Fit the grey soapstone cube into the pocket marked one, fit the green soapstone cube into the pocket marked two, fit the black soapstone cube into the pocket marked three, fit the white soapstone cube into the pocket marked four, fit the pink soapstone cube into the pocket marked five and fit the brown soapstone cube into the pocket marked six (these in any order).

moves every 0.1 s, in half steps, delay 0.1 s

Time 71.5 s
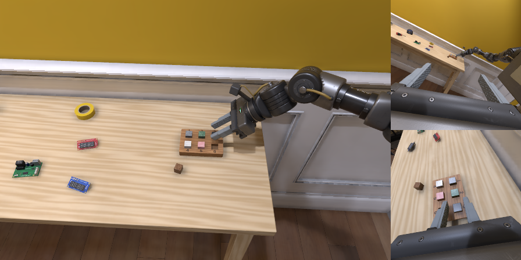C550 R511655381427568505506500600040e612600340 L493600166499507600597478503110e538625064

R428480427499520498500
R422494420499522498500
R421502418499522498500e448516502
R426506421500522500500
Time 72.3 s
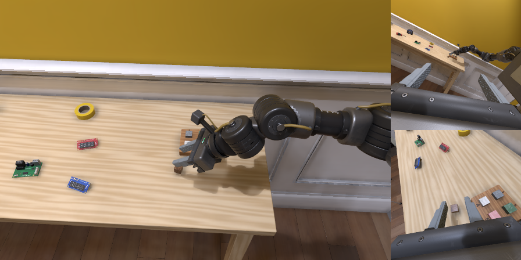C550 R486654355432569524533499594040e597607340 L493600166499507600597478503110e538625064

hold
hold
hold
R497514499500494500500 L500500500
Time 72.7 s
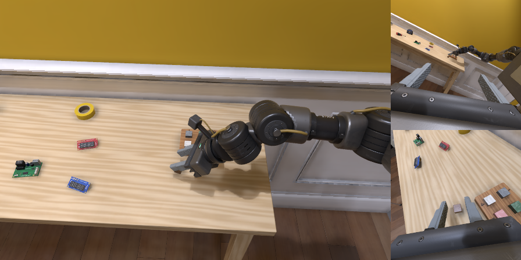C550 R486655354432569524534500594040e596608339 L493600166499507600597478503110e538625064

R497528499500488500500
R497534499500490500500
R500528500500494500500
R499516498
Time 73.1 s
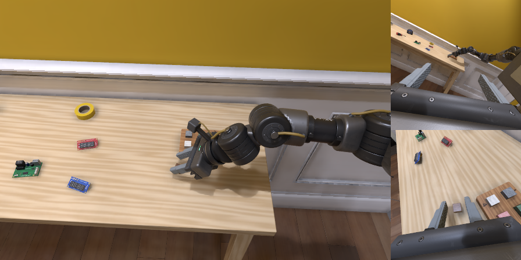C550 R485659353431569520529500596040e596609339 L493600166499507600597478503110e538625064

hold
hold
R500498500500500500460
hold
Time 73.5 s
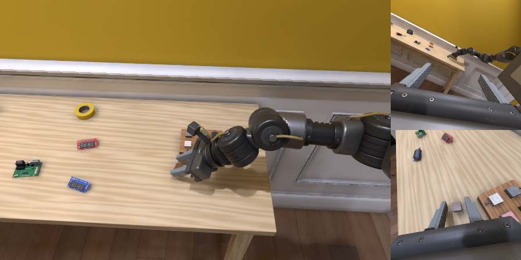C550 R485661353431569520528500596040e596611338 L493600166499507600597478503110e538625064

R500500500
hold
hold
hold
R502474499500498500500
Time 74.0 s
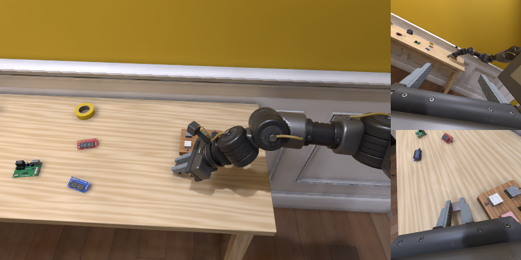C550 R485661353431569520528500596019e596611338 L493600166499507600597478503110e538625064

R505450503500496500500
R519434515500490500500e519452519
R542438526500486500500e538456515
R564458542500484500500e556472505
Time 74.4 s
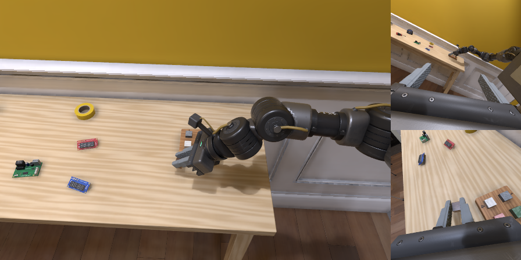C550 R486654354430569518525500597019e598605340 L493600166499507600597478503110e538625064

R581484554500482500500e563492494
R585500561500482500500e561502488
R582506558500484500500
R565520546502486499500
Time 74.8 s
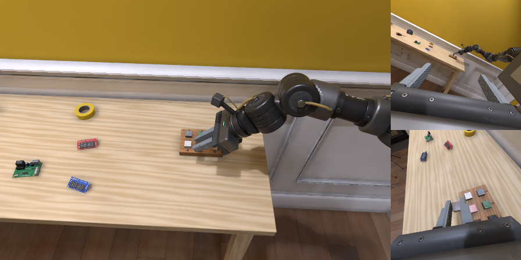C550 R501648364428569509512500599019e610602340 L493600166499507600597478503110e539625064

R546532531502490499500
R525536517500494500500
R511532507
R503518501
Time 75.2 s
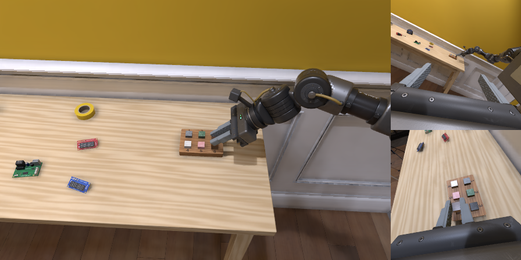C550 R511653371428569503505500600019e615602339 L493600166499507600597478503110e539625064

hold
hold
hold
hold
R498502501
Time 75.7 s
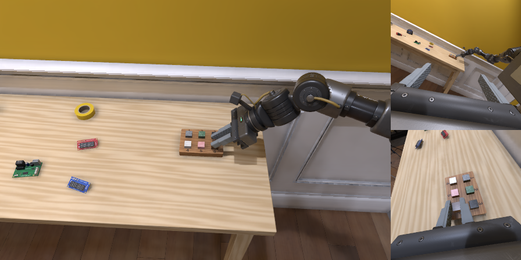C550 R511656371428569503505500600019e615603338 L493600166499507600597478503110e538625064

R500504500
R500506500
R500508500
R500510500
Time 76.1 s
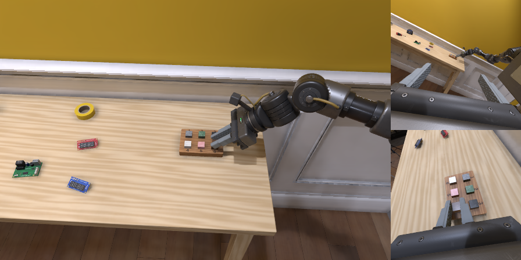C550 R511657371428569503505500600019e615604338 L493600166499507600597478503110e538625064

R500510500
R500510500
R500510500
hold
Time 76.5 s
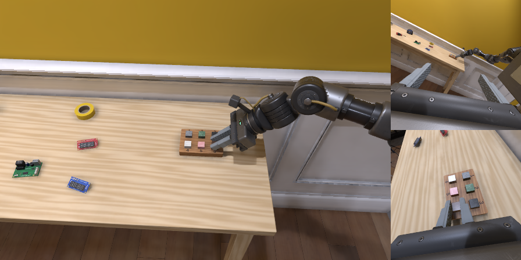C550 R511659371428569503505500600019e615604338 L493600166499507600597478503110e538625064

hold
hold
R500500500499500498510
hold
hold
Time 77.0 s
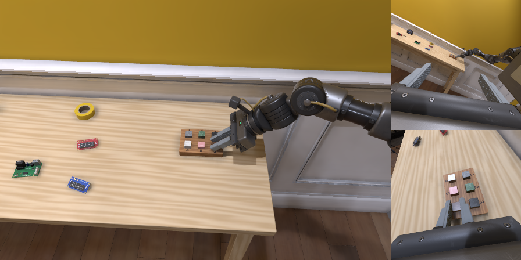C550 R511659371428569503505500600020e614604338 L493600166499507600597478503110e538625064

hold
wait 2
R501478497
R503452495500500500540
R508426487501500502540
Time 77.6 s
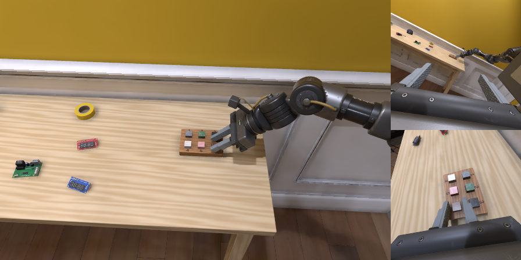C550 R511658371428570503505500600029e615604338 L493600166499507600597478503110e538625064

R518416471500500500540
R532418450500500500540
R542426434500498500540
R548434428500498500540
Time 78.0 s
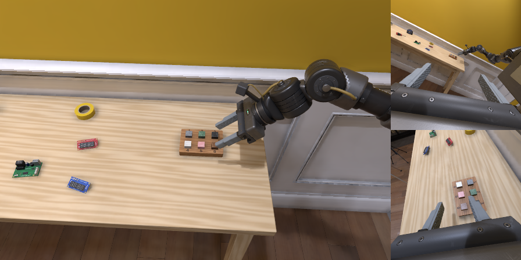C550 R515642365428569504505500600064e620600338 L493600166499507600597478503110e539625064

R546438428500500500531
R540448436
R531458448
R518476471
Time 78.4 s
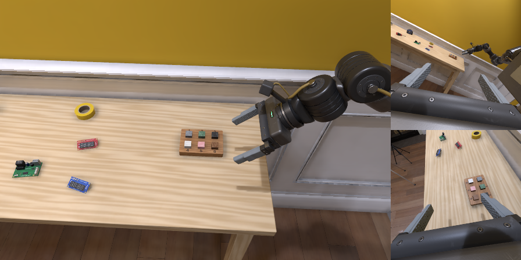C550 R524630352428569504505499600110e629601334 L493600166499507600597478503110e538625064

hold
R499500498
hold
hold
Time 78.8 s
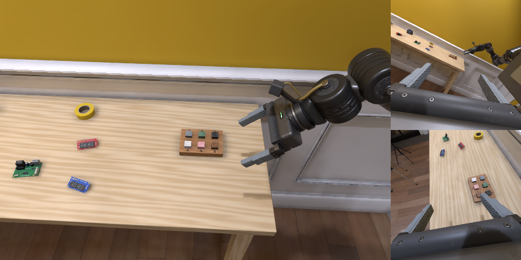C550 R526627348428569504505500600110e631601333 L493600166499507600597478503110e538625064

hold
hold
hold
hold
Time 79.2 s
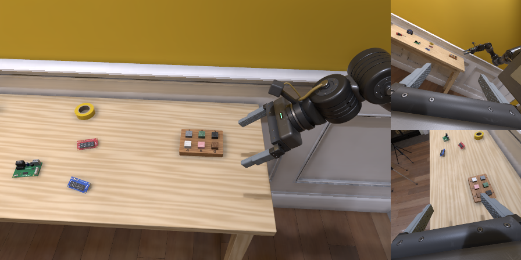C550 R526627348428569503505500600110e631601333 L493600166499507600597478503110e538625064

hold
hold
hold
hold
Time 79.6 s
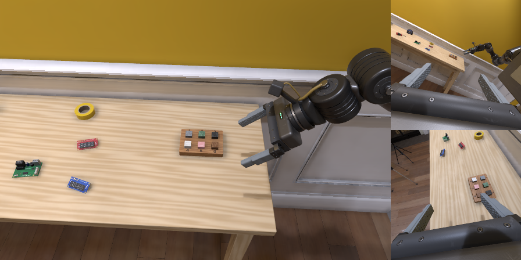C550 R526627348428569503505500600110e631601333 L493600166499507600597478503110e538625064

done
